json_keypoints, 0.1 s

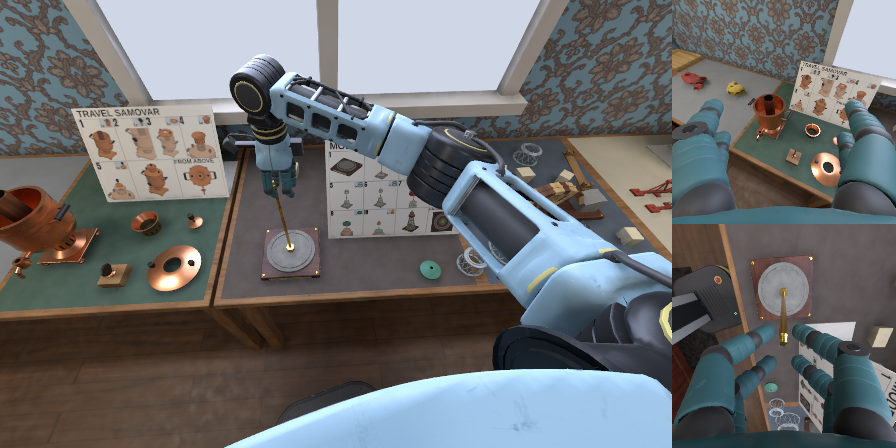R 547 -38 294, 0 0 -100, 95 -31 0, 15, tips 18 -16 131, 19 16 131, -19 16 131, -19 -16 131. L 470 501 508, 91 16 -38, 17 -98 0, 112, tips 19 66 131, 19 -66 131, -19 -66 131, -19 66 131. Base. Head -18 54. Camera 123 -21 721, 56 -18 -81, -31 -95 0
{"right": {"points": [546.5, -38.0, 414.1, 530.2, -33.0, 294.0, 563.6, -43.8, 294.1], "thumb": [18.2, -15.7, 130.6], "index": [18.6, 15.6, 130.6], "middle": [-18.6, 15.5, 131.1], "ring": [-18.6, -15.6, 130.7]}, "left": {"points": [360.7, 482.0, 553.6, 481.7, 436.2, 508.6, 458.8, 566.0, 508.3], "thumb": [18.6, 66.1, 131.1], "index": [18.6, -66.0, 131.1], "middle": [-18.6, -66.0, 131.1], "ring": [-18.6, 66.1, 131.0]}, "base": [0.0, 0.0, 0.000], "head": [-0.315, 0.943]}

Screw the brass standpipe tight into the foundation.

{"right": {"points": [557.5, -38.2, 414.2, 541.3, -44.1, 294.2, 574.6, -32.6, 294.3], "thumb": [18.2, -16.3, 130.7], "index": [18.6, 15.7, 130.6], "middle": [-18.6, 15.3, 131.0], "ring": [-18.6, -15.0, 130.8]}, "left": {"points": [360.9, 482.0, 553.6, 481.8, 436.3, 508.6, 459.0, 566.0, 508.4], "index": [18.6, -66.2, 131.0], "middle": [-18.6, -66.2, 131.0], "ring": [-18.6, 66.2, 131.0]}, "head": [-0.315, 0.941]}
